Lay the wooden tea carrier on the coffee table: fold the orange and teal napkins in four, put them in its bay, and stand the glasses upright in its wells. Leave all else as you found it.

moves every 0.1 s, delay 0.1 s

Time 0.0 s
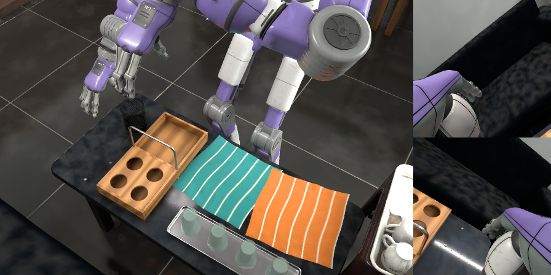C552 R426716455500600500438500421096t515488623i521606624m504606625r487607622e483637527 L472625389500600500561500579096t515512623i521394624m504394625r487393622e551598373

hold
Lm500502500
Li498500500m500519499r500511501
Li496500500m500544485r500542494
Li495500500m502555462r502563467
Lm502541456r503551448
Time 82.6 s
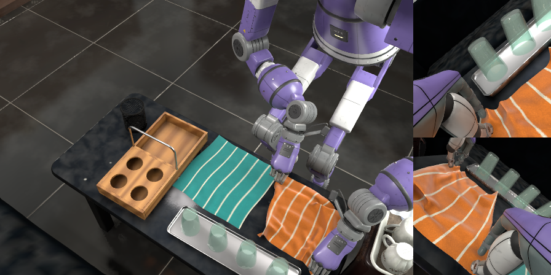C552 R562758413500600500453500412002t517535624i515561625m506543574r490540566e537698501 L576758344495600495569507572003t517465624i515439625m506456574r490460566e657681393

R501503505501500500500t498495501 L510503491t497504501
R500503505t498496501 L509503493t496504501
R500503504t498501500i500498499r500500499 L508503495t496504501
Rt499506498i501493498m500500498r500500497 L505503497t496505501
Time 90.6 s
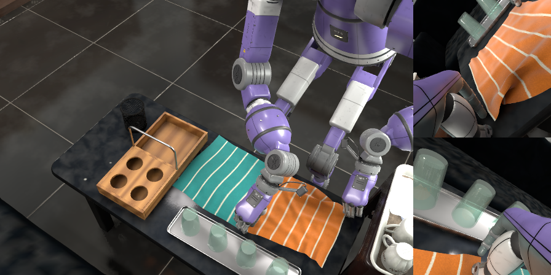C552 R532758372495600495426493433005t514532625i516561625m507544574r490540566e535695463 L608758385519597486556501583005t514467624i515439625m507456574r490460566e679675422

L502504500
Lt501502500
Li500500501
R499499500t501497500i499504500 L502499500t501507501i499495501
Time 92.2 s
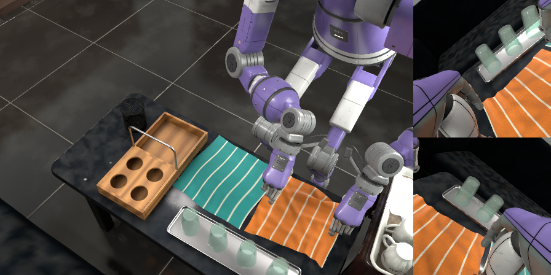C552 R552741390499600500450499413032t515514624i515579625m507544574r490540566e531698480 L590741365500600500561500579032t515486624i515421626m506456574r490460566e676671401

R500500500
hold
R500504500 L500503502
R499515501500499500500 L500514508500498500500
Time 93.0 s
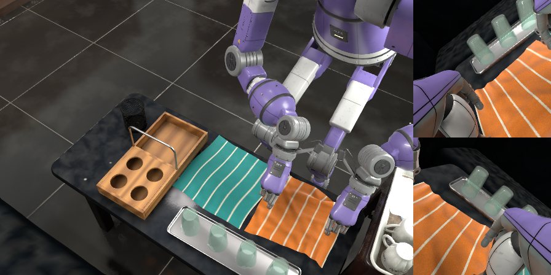C552 R551752392500600500453500412032t515514624i515579625m507544574r490540566e531698482 L590752371500600500557500582032t515486624i515421626m506456574r490460566e674676408

R499518502500498500500 L501518509500498500500
R500515501 L500514507500498500500
R500512501500499500500 L500510504
R500508501 L500508502
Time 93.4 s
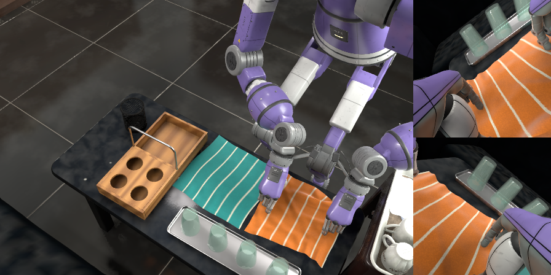C552 R551759392500600500456500410032t514514624i515579625m507544574r490540566e531698483 L590758374500600500555500584032t515486624i515422625m506456574r490460566e671680414

Rt501502500
R499507502 L501506501
R499505502t502502500 L501505501t500499500
Rt502502501 L501504501i501499500
Rt502502501
L501504501
hold
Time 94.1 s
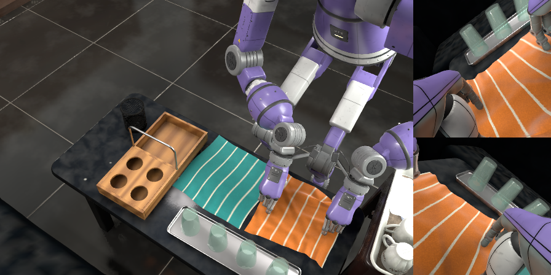C552 R551758392501600500456500410032t514514624i515579625m507544574r490540566e531698483 L590758374500600500555500584032t515485624i515421625m506456574r490460566e671681415

Rt502502500
hold
Rt501505500i500496500 Lt500496500i500504500
R499504501i500495500 Lt500495500i500505500
hold
Ri500495500 Li500505500
Rt500505500i500495500 Lt500496500
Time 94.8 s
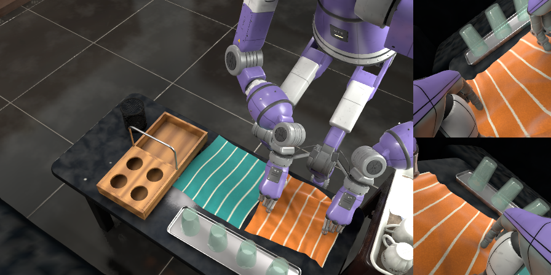C552 R551758392501600500456500410029t515515624i515576625m507544574r490540566e531698483 L590758375500600500555500584029t515484624i514423625m506456574r490460566e671681415

Ri500495500 Lt500496500i500505500
Ri500495500 Li501505500
Rt500506500i500495500 Lt501495500i501505500
Ri500494500 Li501505500
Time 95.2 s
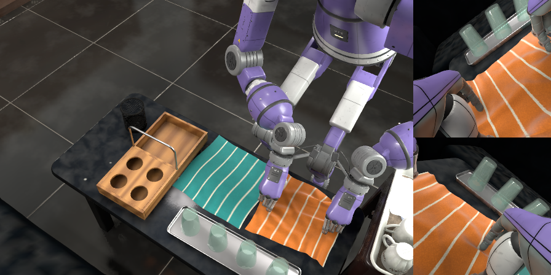C552 R551758392500600500456500410026t514517625i515572626m507544574r490540566e531698483 L590758375500600500555500584027t515482624i514425625m506456574r490460566e671681415

Rt501506500i500494500 Lt500495500i500505500
Rt501506500i501493500 Lt500495500i500505500
Rt501506500i501493500 Lt500495500i500505500
R500505502t501506500i501492500 Lt500494500i500506500
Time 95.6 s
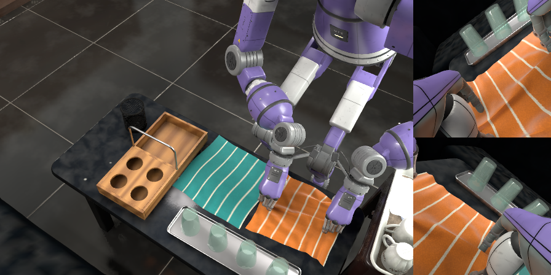C552 R551758392500600499456500410020t515521625i515567626m507544574r490540566e531698483 L590758375500600500555500584024t514480625i515428626m507456574r490460566e671681415

Rt501506499i501492499 L501504501i501506500
Rt500507500i501490499 Lt501494500i501507500
Ri501490499 Lt501494500i501507500
Rt500504500i501490499 L502504501t501494500i501508500
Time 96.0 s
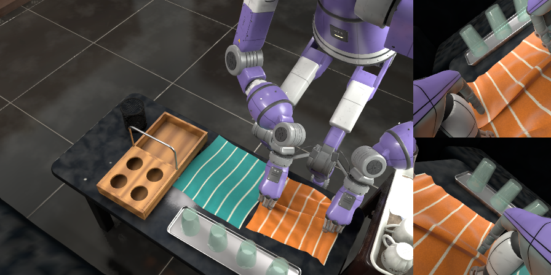C552 R551758392500600498456499410010t515528625i515562627m507544574r490540566e531698483 L590758374500600499555501584017t515475625i515431626m507456574r490460566e671681415

Rt500505500i502489499 Lt500494499i501508499
Rt500506500i502489498 Lt500495500i501510499
Rt500505500i502489498 Lt500496500i501509499
Rt500506500i501492498 Lt500496500
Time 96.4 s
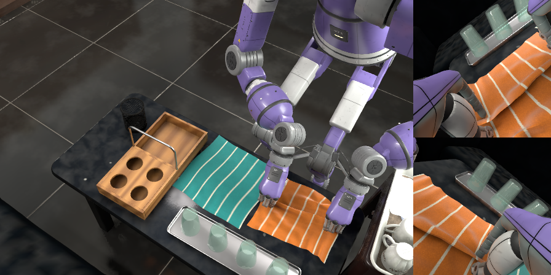C552 R551758392500600499456499410000t515533625i517553626m507544574r490540566e531698483 L590758374499600499555501584006t515469624i515438626m507456574r490460566e671681415

Rt500505500 L501505501t500495500i501507500
Rt500503499i500497499 Lt500495500i501506500
Rt501509497i502490496m500500499r500500499 Lt500494500i501506500
R498504501t502514495i503484494m500500497r500500497 Lt500494499i501507498
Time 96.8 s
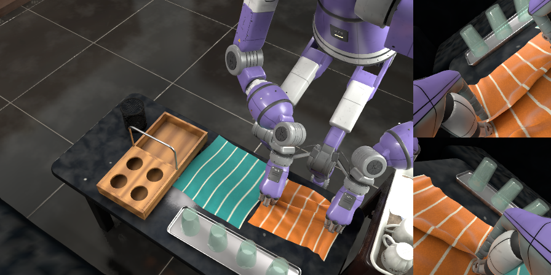C552 R551758392500600500456500410000t515535625i517550625m507544574r490540566e531698483 L590758374500600499555501584000t515464625i516445626m506456574r490460566e671681415

Rt502517494i503482492 L501504502t500494500i501507498
Rm500500497r500500497 Lt500498499i500503499
Rm500500497r500500497 Lt501491497i502509497m500500499r500500499
R499504501m500500497 Lt502485495i503516494m500500497r500500497
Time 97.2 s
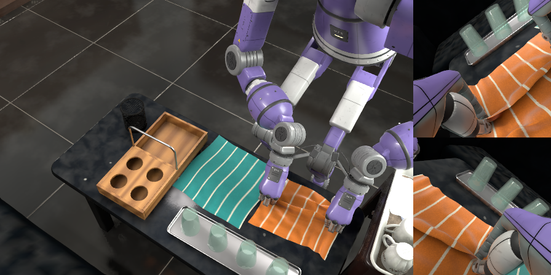C552 R551758392500600500456500410000t515535625i518548625m507544571r490540562e531698483 L590758375500600500555500584000t514462625i516448626m506456574r490460566e671681415

Rt502518494m500500497r500500497 Lt502481493i503519492
Rm500500497r500501497 Lm500500497r500500497
Rm500500497 Lm500500497r500500497
R499505501m500500497r500501498 Lm500500497r500500497
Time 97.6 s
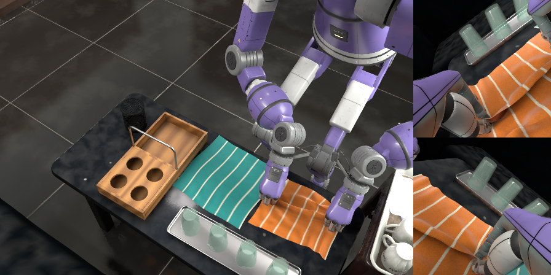C552 R551758392500600500456500410000t515535625i518548625m507544567r490541559e531698483 L590758375500600500555500584000t514461625i519449626m507456570r490460563e671681415

Rm500500497r500501498 L502504500m500500497r500500497
Rm500501498 Lm500500497r500499497
R499502501r500501499 L502502500m500500497
R499494501m500501499r500502499 L501494500m500500497r500499498
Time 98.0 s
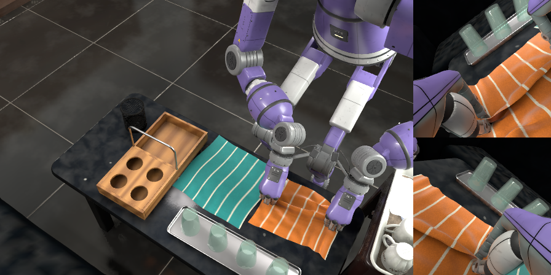C552 R551758392500600500456500410000t515535625i518548625m507544563r490542556e531698483 L590758375500600500555500584000t514461624i518449626m507456566r490459559e671681415

R499486500 L501486500m500500497r500499498
R500482499 L500481499m500499498
R500482500 L500482500r500499499
R500485500 L500486500r500499499
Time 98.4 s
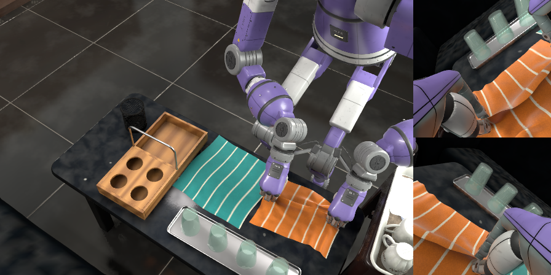C552 R551753392500600500456500410000t515535625i518548625m507545563r490544555e531698484 L591752375500600500555500584000t514461624i518449626m507455563r490458557e673679414

R500489500 L500490500r500499499
R500495500 L500495500
L500498500
hold
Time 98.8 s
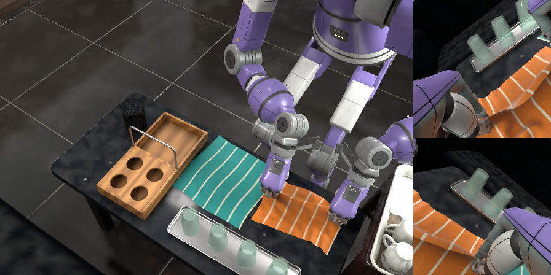C552 R551749393500600500456500410000t515535625i518548625m507545563r490544555e530698484 L591749375500600500555500584000t514461624i518449626m507455563r490457556e674677413

hold
hold
R499483499499498500500e493499499 L499484498499498501500
R497466498498496501500e488498499 L498467496498497502500
R496456498497495501500e487497497 L497457495497496502500
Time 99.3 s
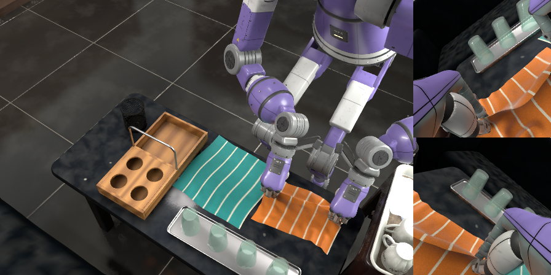C552 R551746392500600499457499410000t515535625i518548625m507545563r490544555e529698484 L590746374500600499554501584000t514461624i518449626m507455563r490457556e675677413

R495455497497495501500e488497495 L495455493496496502500
R490460490497497502500e489496489 L489460486497497502500
R485471484497499502500e490496485 L483471478497500501500
R479482477497502501500e492496482 L477482470497502501500
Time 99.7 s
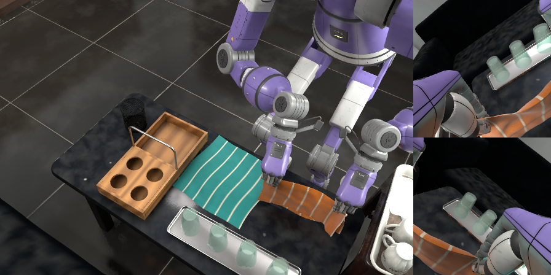C552 R548728390498600494463494407000t515535625i518548625m507545563r490544555e524697482 L588728371496600495549506587000t514461624i518449626m507455563r490457556e676675409

R476492473498504501500e494496482 L473492467498504501500
R478497474498504501500e495495483 L473497468498504502500
R481499478498504501500 L477498472498504502500
R485499483498503500500 L483499479
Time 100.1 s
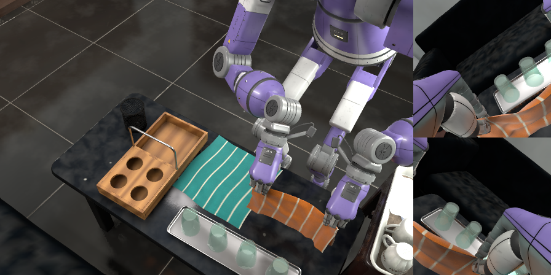C552 R539723380496600491459490409000t515535625i518548625m507545563r490544555e521695474 L577723357494599491553510584000t514461624i518449626m507455563r490457556e667679400

R489499488498502500500 L487499484499502501500
R493499494 L493499491
hold
hold
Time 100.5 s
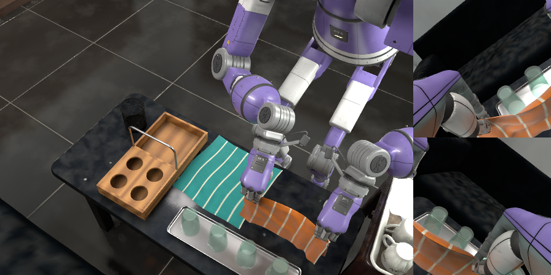C552 R533723374495599489456488411000t515535625i518548625m507545563r490544555e520694471 L571723350493599490555512582000t514461624i518449626m507455563r490457556e661681395

hold
hold
hold
hold
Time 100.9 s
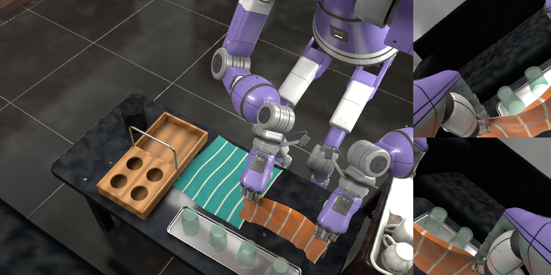C552 R533722374495599489456488411000t515535625i518548625m507545563r490544555e520694471 L571723350493599490555512582000t514461624i518449626m507455563r490457556e661681395

hold
hold
hold
hold
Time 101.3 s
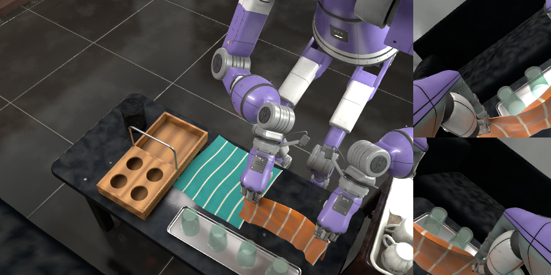C552 R533722374495599489456488411000t515535625i518548625m507545563r490544555e520694471 L571723350493599490555512582000t514461624i518449626m507455563r490457556e661681395

hold
hold
hold
hold
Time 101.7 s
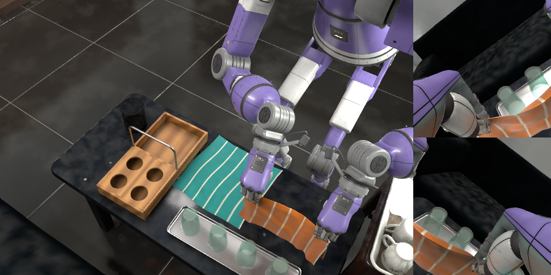C552 R533723374495599489456488411000t515535625i518548625m507545563r490544555e520694471 L571723350493599490555512582000t514461624i518449626m507455563r490457556e661681395

hold
hold
hold
hold
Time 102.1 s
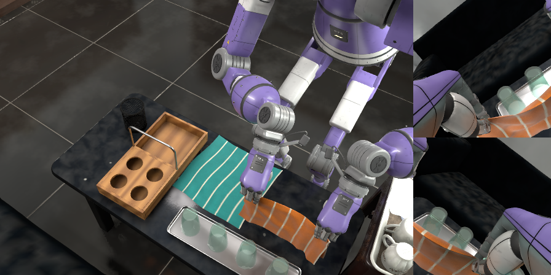C552 R533723374495599489456488411000t516535625i518548625m507545563r490544555e520694471 L571723350493599490555512582000t514461624i518449626m507455563r490457556e661681395

hold
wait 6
R505512507499500501500 L505512507498500501500
R510523515497499502500 L509523515496499502500
R513527520495498503500 L512527521495498502500e513504528
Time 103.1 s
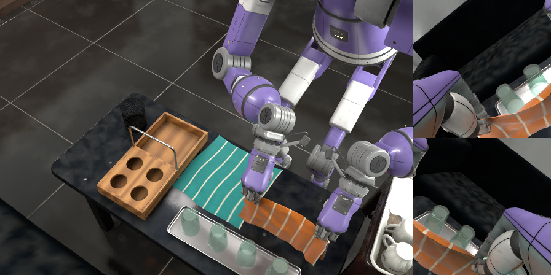C552 R535726376494599488457487411000t516535625i518548625m507545563r490544555e521694472 L572726352492599488555514582000t514461624i518449626m507455563r490457556e662681397

R513524520494498503500 L512524521495498503500e512503529
R513524522494498503500 L513523522495498504500
R514522524494498503500 L515522523494498504500
R515521525492498503500e506501531 L516521524492498504500
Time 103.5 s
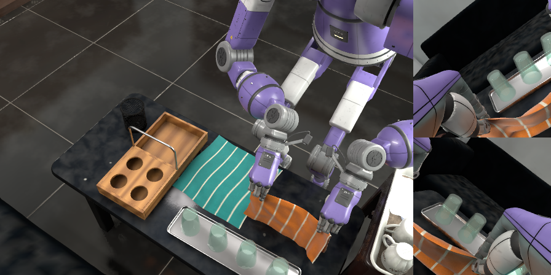C552 R540736385490597479460477411000t516535625i518548625m507545563r490544555e524697485 L578736361487597481552523583000t514461624i518449626m507455563r490457556e667682410

R515520525491499503500e508500530 L515520524492499505500
R515520526491500504500e512500530 L516520526492500505500
R515519525492500504500 L516519525491500505500
R514518523492500503500 L514518522491500504500e490499556
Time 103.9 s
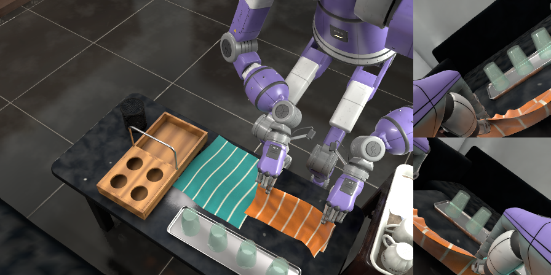C552 R547744395485593467463464414000t516535625i518548625m507545563r490544555e528697498 L584744371481593470549536580000t513461624i518449626m507455563r490457556e671682430

R513518522492500503500 L513518521492500504500e484499554
R512517519492500503500 L512517519493499504500e485498540
R511517518493500503500 L512518519494500503500e497497517
R510514516494500503500 L509515517494500503500e507497495
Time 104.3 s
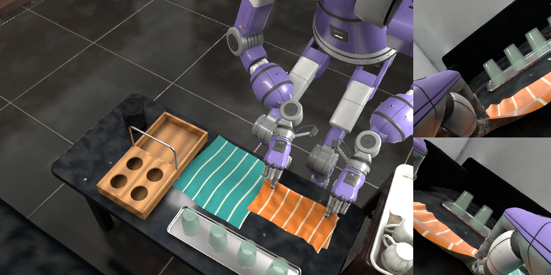C552 R552752404481588457465453419000t516535625i518548625m507545563r490544555e533697506 L590752380476588460546547576000t513461624i518449626m507455563r490457556e666682452

R508512513495500502500 L508511513495500503500e509498487
R505507508497500501500 L504505506497500502500e505499491
Le502500496
R500500500 L500500500
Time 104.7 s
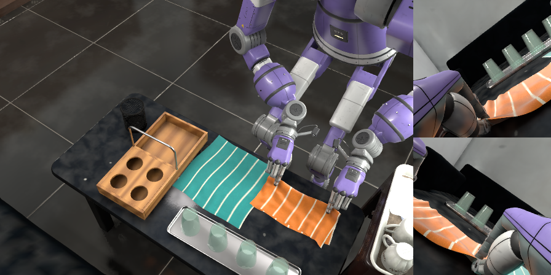C552 R555756408479585451466447422000t516535625i518548625m507545563r490544555e536697508 L592756384473585455544553572000t513461624i518449626m507455563r490457556e669681449

L500500500
hold
Ri502484493 Lt503482494
Rt501511496i501493497m500499503r500498503 Lt503490496i500509496m500501503r500501503
Rt499499499i498509501m500499506r500497506 Lt502503499i498494499m500502507r500503506
Rt499492499i497519501m500499510r500497510 Lt502512500i497485500m500501507r500503507
Rt499492500i497521502m500499509r500498507 Lt502513501i498483500m500500506r500502507
